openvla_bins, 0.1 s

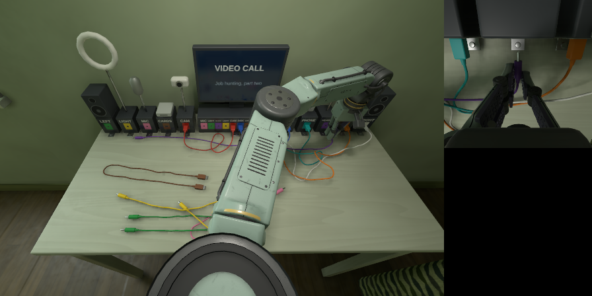R 431 -56 741, 0 60 80, 100 0 0, 11. Base. Head 0 50. Camera 579, 0 -65 -76

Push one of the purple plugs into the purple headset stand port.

128 127 128 128 127 128 2 128 128 128 128 128
